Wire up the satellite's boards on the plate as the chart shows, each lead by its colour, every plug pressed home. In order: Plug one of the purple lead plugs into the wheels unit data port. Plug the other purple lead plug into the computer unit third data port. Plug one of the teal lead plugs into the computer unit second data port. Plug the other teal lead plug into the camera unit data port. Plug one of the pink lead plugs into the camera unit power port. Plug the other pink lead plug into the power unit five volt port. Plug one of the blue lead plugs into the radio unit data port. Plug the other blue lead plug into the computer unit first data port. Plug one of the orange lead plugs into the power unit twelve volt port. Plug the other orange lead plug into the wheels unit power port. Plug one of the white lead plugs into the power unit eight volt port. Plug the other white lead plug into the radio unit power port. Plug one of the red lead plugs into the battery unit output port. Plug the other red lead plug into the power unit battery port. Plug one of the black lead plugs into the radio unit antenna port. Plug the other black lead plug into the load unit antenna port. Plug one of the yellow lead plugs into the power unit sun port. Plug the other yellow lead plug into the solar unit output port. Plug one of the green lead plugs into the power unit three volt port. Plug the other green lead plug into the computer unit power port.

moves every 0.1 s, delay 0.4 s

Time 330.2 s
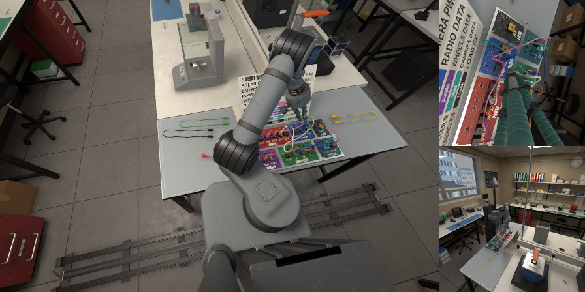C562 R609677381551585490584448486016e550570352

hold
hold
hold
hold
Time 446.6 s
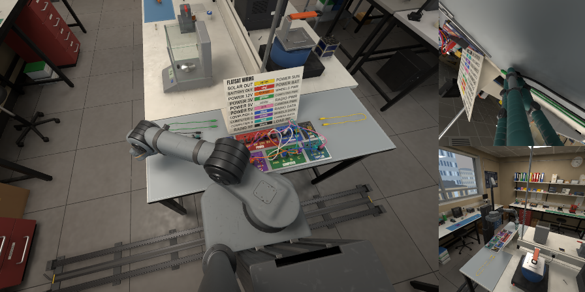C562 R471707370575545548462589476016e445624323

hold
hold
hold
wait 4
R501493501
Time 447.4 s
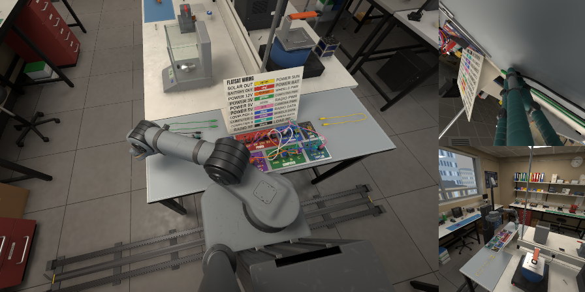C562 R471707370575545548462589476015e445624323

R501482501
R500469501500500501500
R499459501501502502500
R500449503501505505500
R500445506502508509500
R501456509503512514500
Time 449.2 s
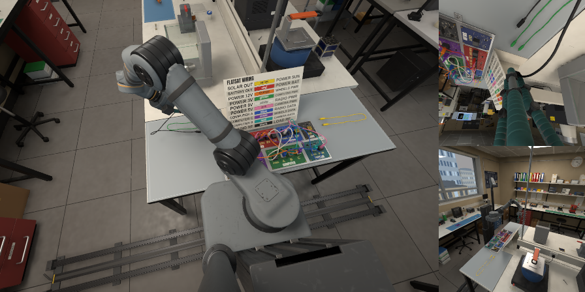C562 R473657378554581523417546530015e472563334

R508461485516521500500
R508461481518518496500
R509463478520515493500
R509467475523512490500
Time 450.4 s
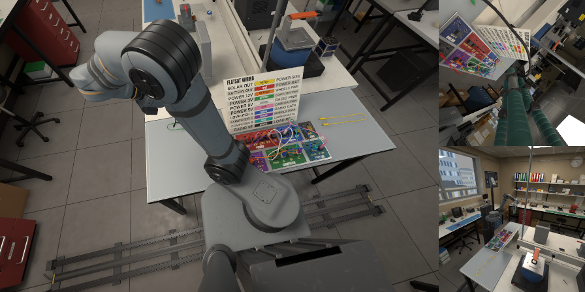C562 R484613358566558548455480587015e484543305

R503450485515495493500
R502440491510497495500
R501438495
R499447498504500497500e521494480
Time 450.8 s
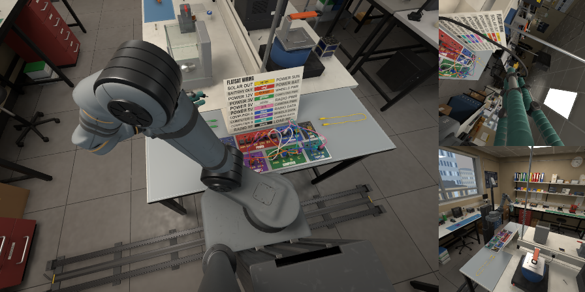C562 R488604346569527567446457573015e478543293

R498455499e512497475
R497452499e508498472
R498446500e507498470
R500443501e503499472
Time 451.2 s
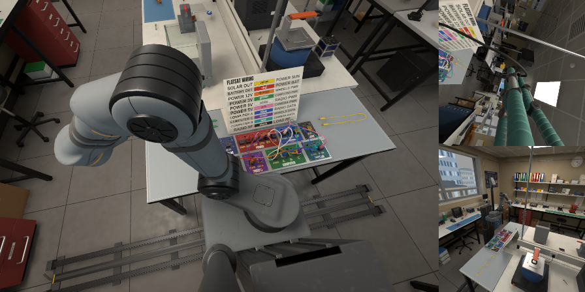C562 R489581342566514573441450563015e489539285

R500442501502500497500e497501476
R500442501502501497500e492502484
R501443501502502497500
R503449502502502497500
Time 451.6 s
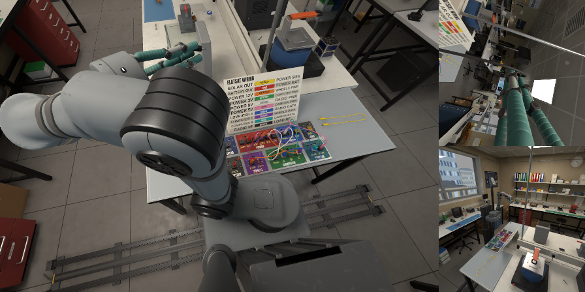C562 R490560342567513573441450563015e495538274

R505457502502503497500
R506467501502503497500
R505477500502503497500
R502487500
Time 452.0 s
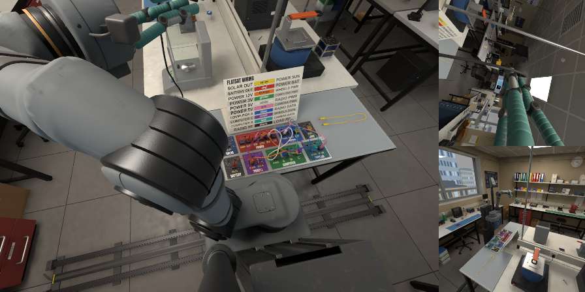C562 R490536342568512572442450564015e493538267

hold
hold
R500500500
hold
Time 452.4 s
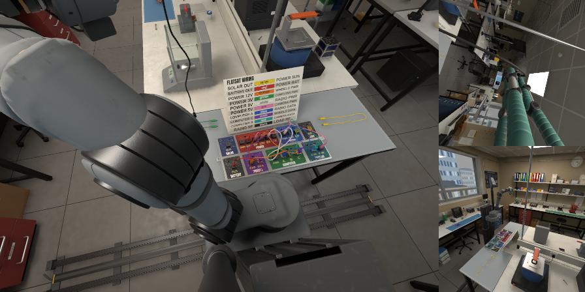C562 R493522342572510569444450566015e488539269

hold
hold
hold
B500498500
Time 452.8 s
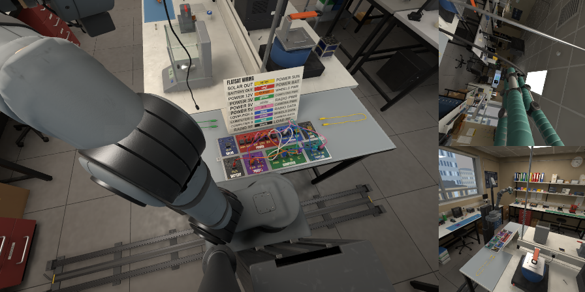C562 R493521342572508569443450565015e488540269

B500496500
B500494500
B500493500
B500492500
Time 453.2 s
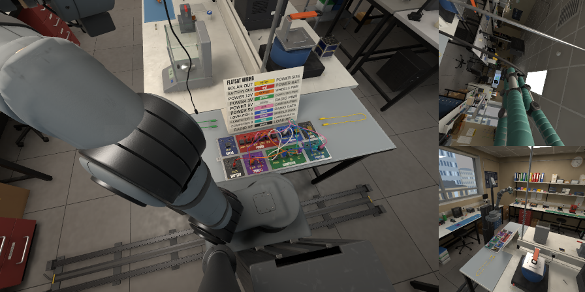C562 R493521342572508569443450565015e488540269

B501492500
B501491500
B500490500
B500490500
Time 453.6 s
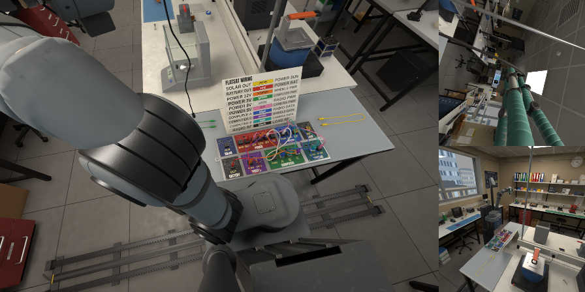C562 R493521342572508569443450565015e487540269

B500490500
B501490500
B501490500
B500491500
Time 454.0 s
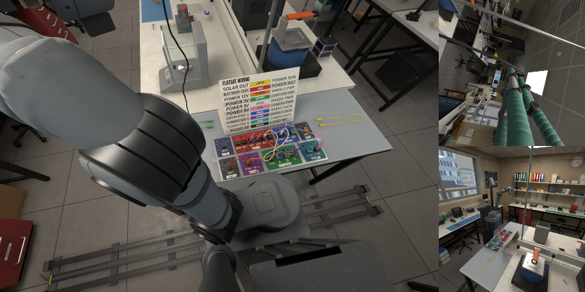C562 R493521342572508569443450566015e488540269

B500492500
B500493500
B500494500
B501495500
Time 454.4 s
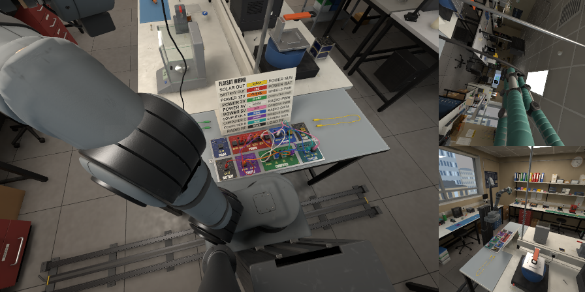C562 R493521342572508569443450565015e488540269

B501496500
hold
hold
B500499500
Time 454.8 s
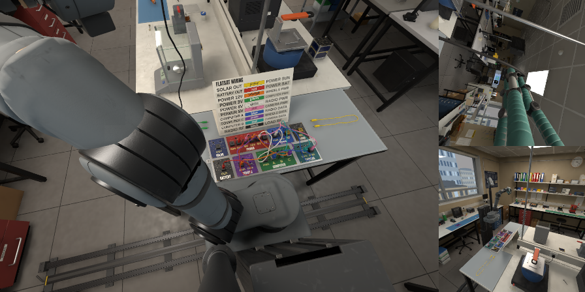C562 R493521342572508569443450565015e488540269

B500497500
B500495500
B500494500
B500493500
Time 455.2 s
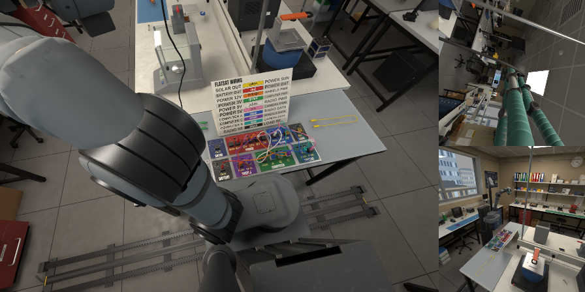C562 R493521342572508569443450565015e487540269

B501492500
B501491500
B500491500
B500490500
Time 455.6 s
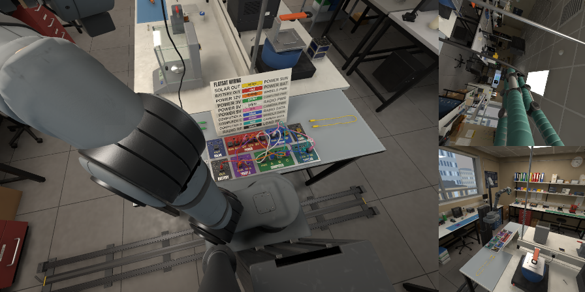C562 R493521342572508569443450566015e487540269

B500490500
B501490500
B501490500
B500490500
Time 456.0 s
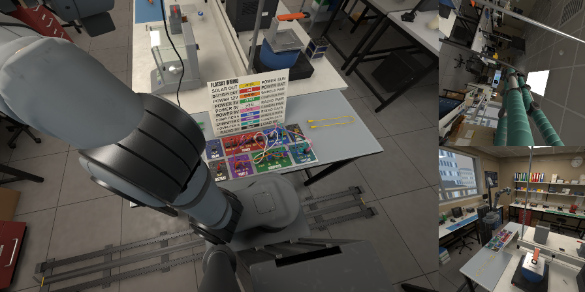C562 R493521342572508569443450566015e488540269

B500491500
B500492500
B500493500
B501494500
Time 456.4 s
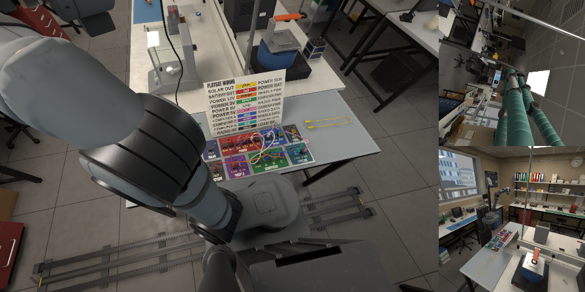C562 R493521342572508569443450565015e488540269

B501496500
B500497500
hold
hold
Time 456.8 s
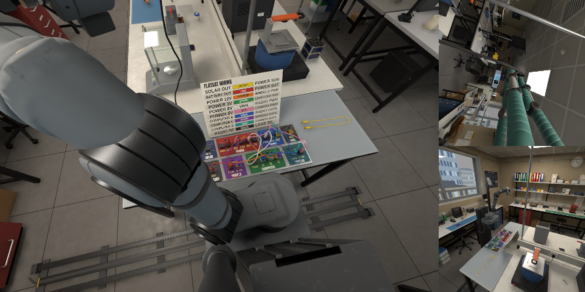C562 R493521342572508569443450565015e487540269

B500499500
B500497500
B500495500
B500494500
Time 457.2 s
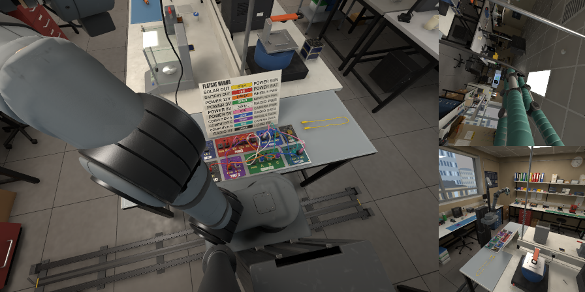C562 R493521342572508569443450565015e487540269

B500492500
B501491500
B501491500
B500491500
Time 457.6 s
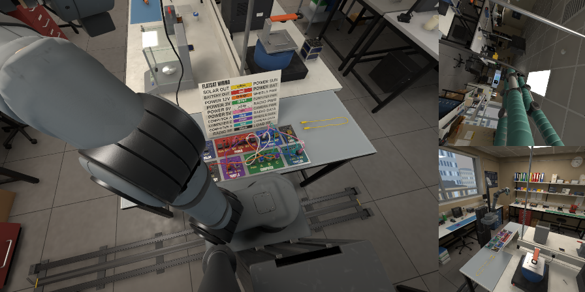C562 R493521342572508569443450566015e488540269

B500490500
B500490500
B501490500
B501490500
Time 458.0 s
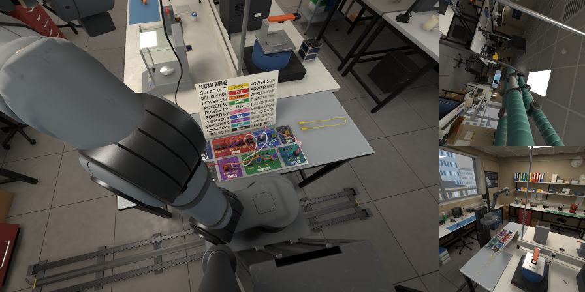C562 R493521342572508569443450565015e488540269

B500490500
B500491500
B500492500
B501494500
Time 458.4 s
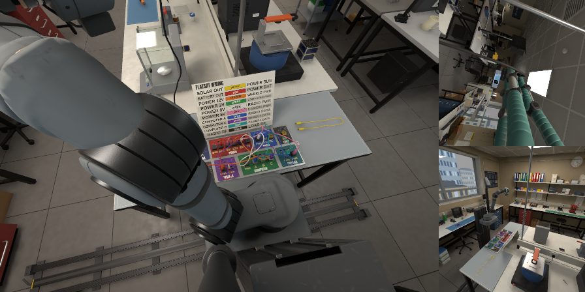C562 R493521342572508569443450565015e488540269

B501495500
B500496500
hold
hold
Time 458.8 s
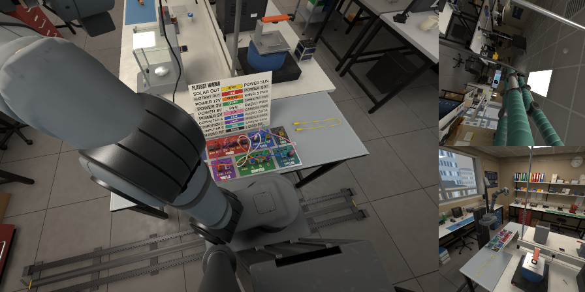C562 R493521342572508569443450565015e487540269

B500499500
B500498500
B500496500
B500494500
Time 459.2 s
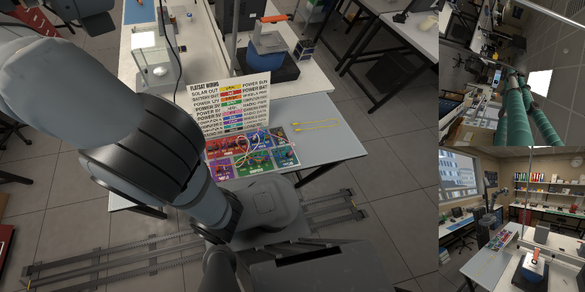C562 R493521342572508569443450566015e487540269

B500493500
B500492500
B501492500
B501491500
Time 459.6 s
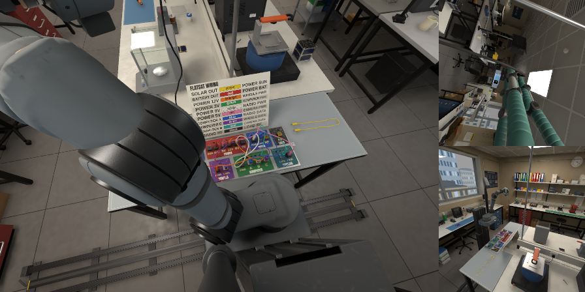C562 R493521342572508569443450566015e488540269

B500490500
B500489500
B500490500
B501490500
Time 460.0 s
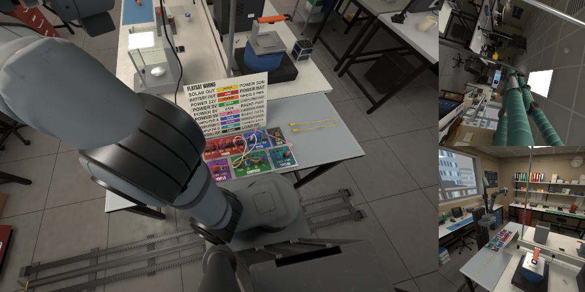C562 R493521342572508569443450565015e488540269

B501490500
B500491500
B500492500
B500493500
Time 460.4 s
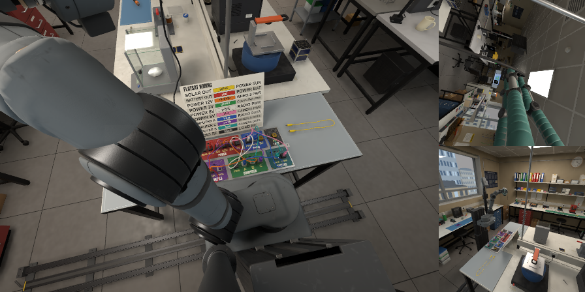C562 R493521342572508569443450565015e487540269

B500494500
B501495500
hold
B500498500
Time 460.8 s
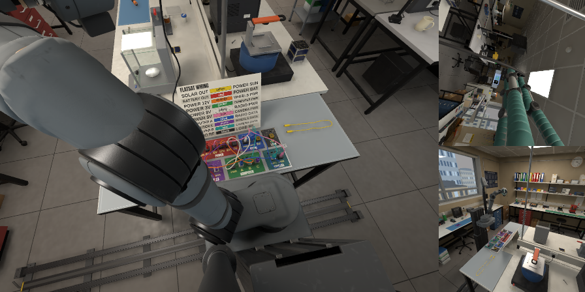C562 R493521342572508569443450566015e487540269

hold
B500499500
B500498500
B500495500
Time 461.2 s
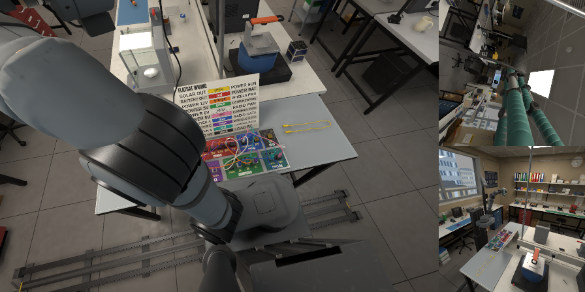C562 R493521342572508569443450565015e487540269

B500494500
B500493500
B501492500
B501491500
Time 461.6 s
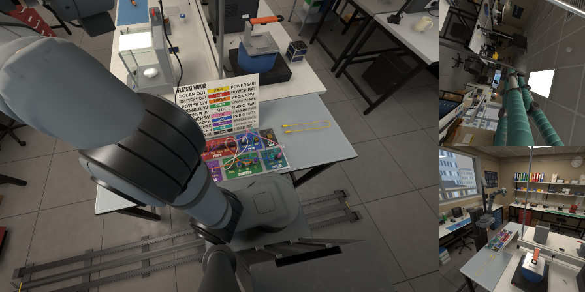C562 R493521342572508569443450565015e488540269

B500490500
B500490500
B500490500
B501490500
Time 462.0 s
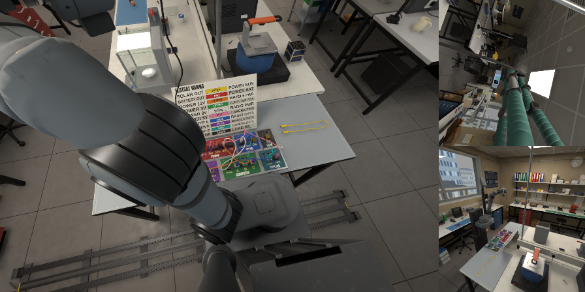C562 R493521342572508569443450565015e488540269

B501490500
B500490500
B500491499
B500492500
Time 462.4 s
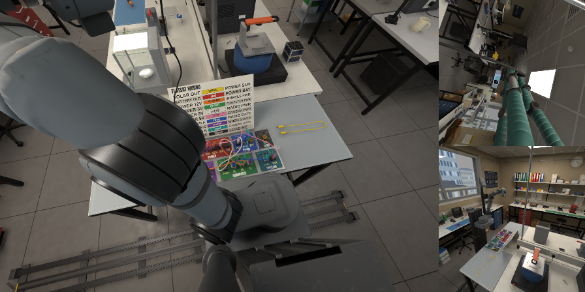C562 R493521342572508569443450565015e487540269

B500494500
B501495500
B501496500
B500497500
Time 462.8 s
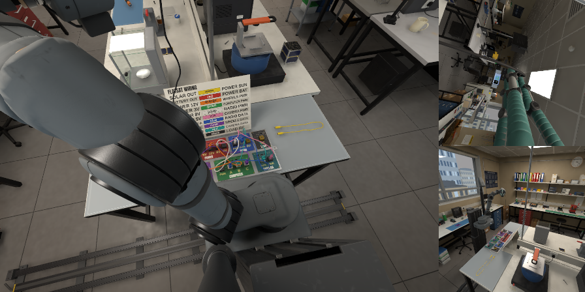C562 R493521342572508569443450566015e487540269

hold
B500499500
B500498500
B500496500
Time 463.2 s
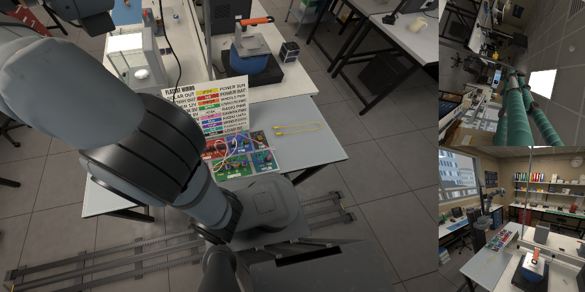C562 R493521342572508569443450565015e488540269

B500495500
B500494500
B500493500
B501492500
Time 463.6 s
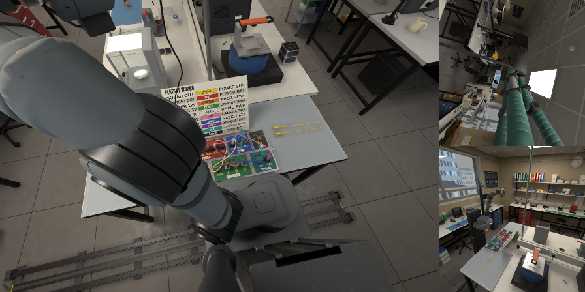C562 R493521342572508569443450565015e488540269

B501491500
B500490500
B500489500
B501490500
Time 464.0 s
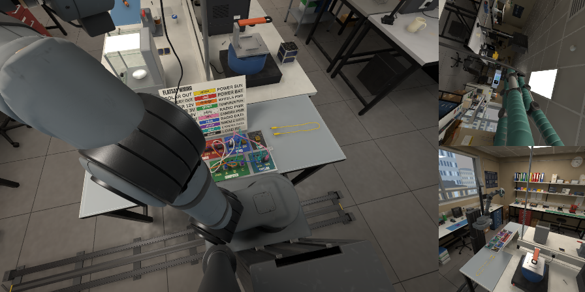C562 R493521342572508569443450565015e488540269

B501490500
B500490500
B500490500
B500492500
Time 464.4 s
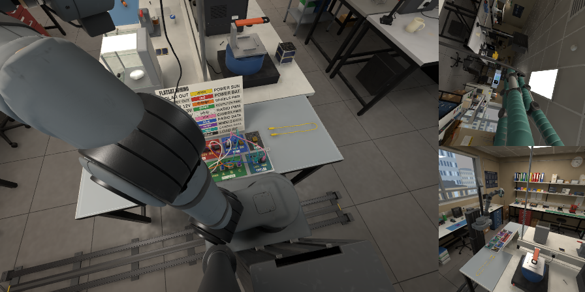C562 R493521342572508569443450566015e487540269

B500493500
B501494500
B501494500
B500496500
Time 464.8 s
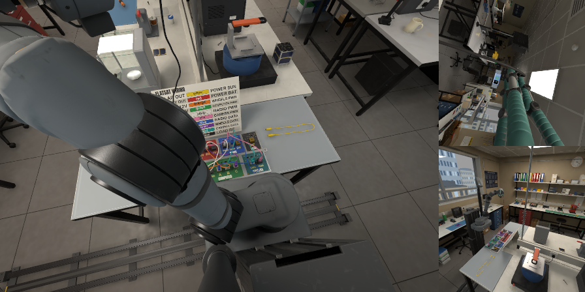C562 R493521342572508569443450566015e488540269

hold
B500499500
hold
B500498500
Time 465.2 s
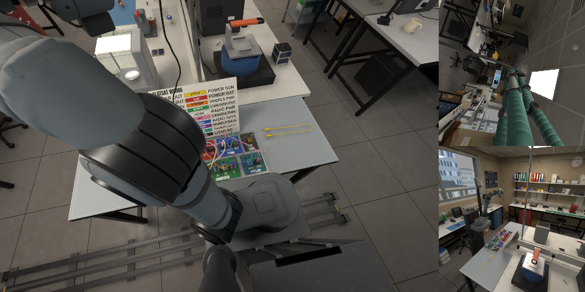C562 R493521342572508569443450565015e488540269

B500496500
B500494500
B500493500
B501492500
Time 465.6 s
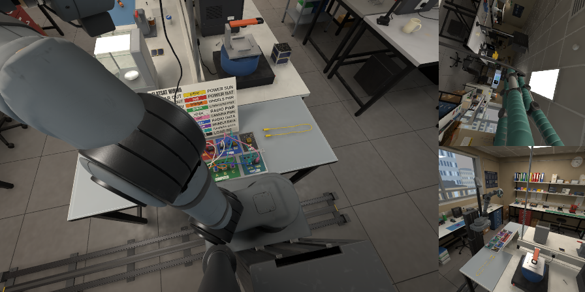C562 R493521342572508569443450565015e488540269

B501491500
B500491500
B500490500
B500490500
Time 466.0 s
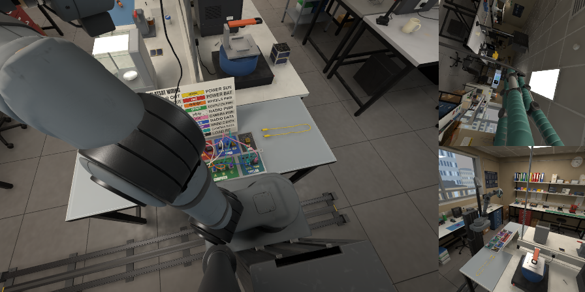C562 R493521342572508569443450565015e487540269

B501490500
B501490500
B500490500
B500491500
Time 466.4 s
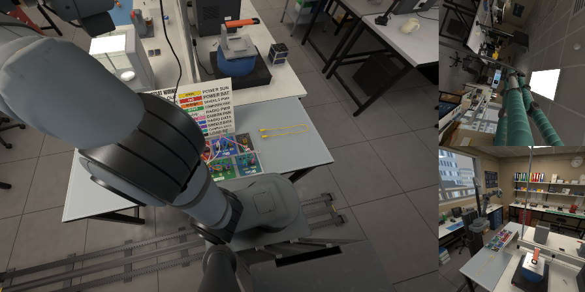C562 R493521342572508569443450566015e488540269

B501492500
B501493500
B500494500
B500495500
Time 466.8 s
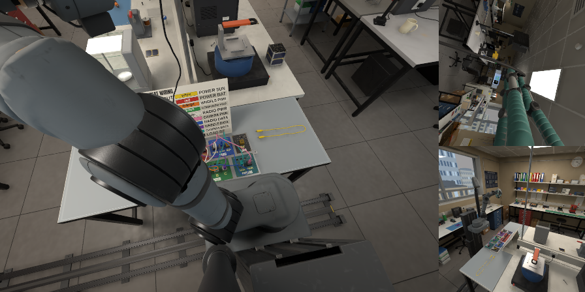C562 R493521342572508569443450566015e488540269

B500497500
hold
B500499500
B500498500
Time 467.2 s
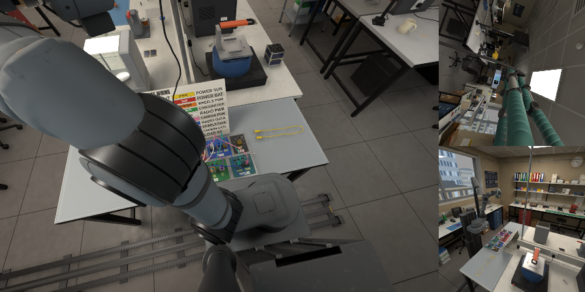C562 R493521342572508569443450565015e488540269

B500497500
B500496500
B500494500
B501493500
